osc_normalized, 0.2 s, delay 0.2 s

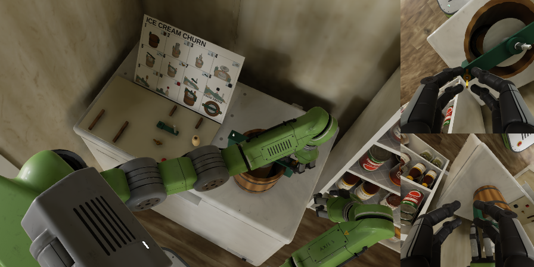R 573 -244 276, 27 36 -89, -80 60 0, 22, tips 18 -19 147, 18 19 147, -18 19 147, -18 -19 147. L 629 -99 241, 0 0 -100, 39 92 0, 12, tips 18 14 146, 18 -14 147, -18 -14 146, -18 14 147. Base. Camera 97 -167 1370, 32 29 -90, 66 -75 0

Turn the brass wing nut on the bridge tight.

[0.000, 0.000, 0.000, 0.000, 0.000, 0.000, 0.66, 0.000, 0.000, 0.000, 0.000, 0.000, 0.000, 0.000, 0.000, 0.000, 0.000, 0.000, 0.000, -0.004, 0.000, -0.001, 0.000, 0.002, -0.643, 0.99, 0.000, -0.016, 0.000, 0.000, 0.001, -0.001, 0.000, 0.017, 0.000, 0.000, -0.003, -0.002, 0.000, 0.000, 0.000]
